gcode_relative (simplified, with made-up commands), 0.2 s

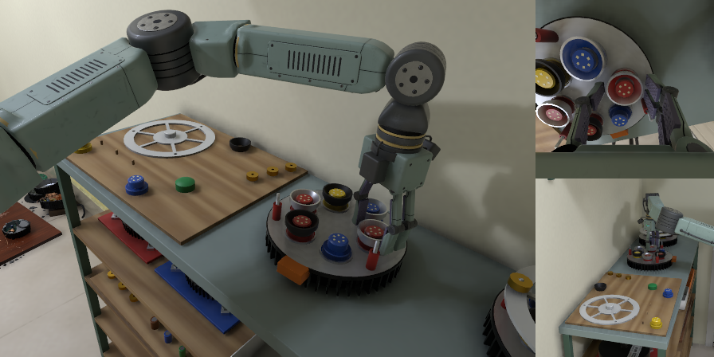R 699 -309 76, 0 0 -100, -35 -94 0, 65. Base. Camera 208 -468 433, 68 53 -50, 64 -76 7

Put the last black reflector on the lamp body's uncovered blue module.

G91 G1 X0.5 Y1.2 Z26.8 A0.0 B0.0 C-0.5 S64.7
